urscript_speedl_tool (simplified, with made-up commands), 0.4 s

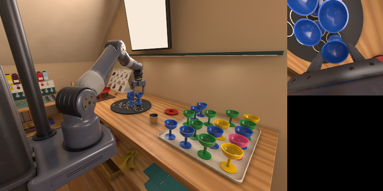R -46 321 1056, 1 100 0, 93 -1 37, 70. Base. Camera 445, -1 30 95, 100 2 0

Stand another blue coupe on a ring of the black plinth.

speedl(in_tool([0.010, -0.008, 0.026, 0.00, 0.00, 0.00]), a=5)
rq_move(105)
set_base([0.000, 0.000, 0.000])
